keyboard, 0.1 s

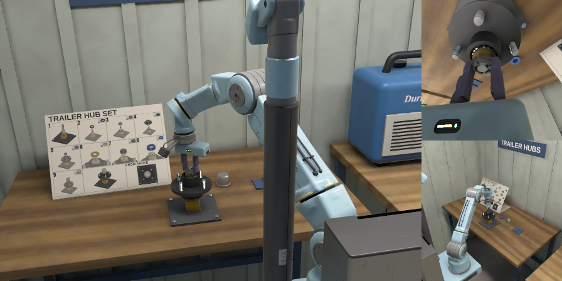R -102 632 1281, 0 100 0, -89 0 46, 27. Base. Camera 791, -2 39 92, 100 4 0

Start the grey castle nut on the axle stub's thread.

> d2 w2 e11 x27
